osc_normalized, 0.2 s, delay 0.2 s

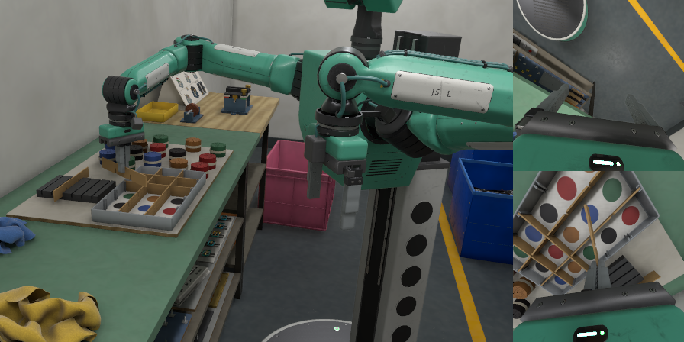R 616 -225 107, 0 0 -100, 87 49 0, 2. L 357 467 268, 0 0 -100, 0 100 0, 110. Base. Camera 726 1153 594, -32 -89 -34, -95 32 5

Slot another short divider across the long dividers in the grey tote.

[-0.084, 0.062, 0.000, -0.003, -0.001, 0.232, 1.00, 0.000, 0.000, 0.000, 0.000, 0.000, 0.000, -1.00, 0.000, 0.000, 0.000]
